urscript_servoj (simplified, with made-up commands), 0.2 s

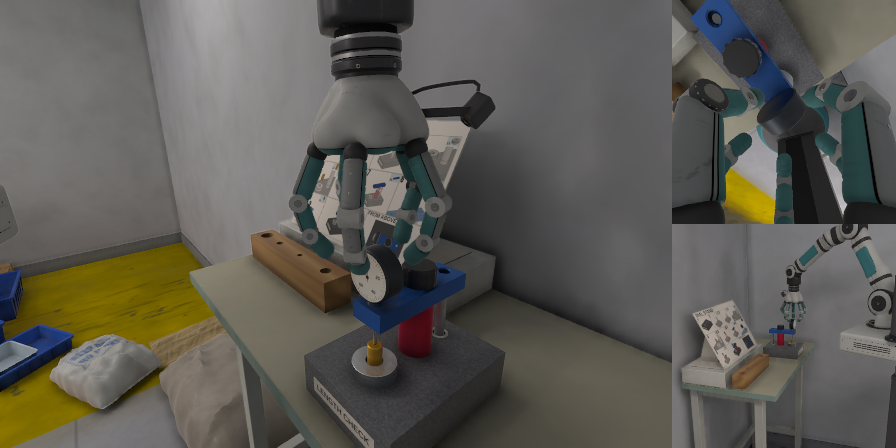R joints 6 23 103 -2 53 155, 588 -67 217, 2 -3 -100, -94 -34 0, 71, tips 0 -43 146, 42 -14 147, 25 35 147, -25 35 147, -42 -13 147. Torso joints 719. Camera 470 -358 342, 26 91 -32, 96 -29 -2
servoj([0.1129, 0.4074, 1.7911, -0.0383, 0.9212, 2.7035])
rq_move(141)
set_thumb([0.000, -0.043, 0.146])
set_index([0.042, -0.014, 0.147])
set_middle([0.025, 0.035, 0.147])
set_ring([-0.025, 0.035, 0.147])
set_little([-0.042, -0.013, 0.147])
set_torso([0.719])

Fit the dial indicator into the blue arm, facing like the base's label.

servoj([0.1119, 0.3391, 1.8008, -0.0391, 0.9557, 2.7039])
rq_move(135)
set_thumb([0.000, -0.045, 0.146])
set_index([0.044, -0.014, 0.147])
set_middle([0.026, 0.037, 0.147])
set_ring([-0.026, 0.037, 0.147])
set_little([-0.043, -0.014, 0.147])
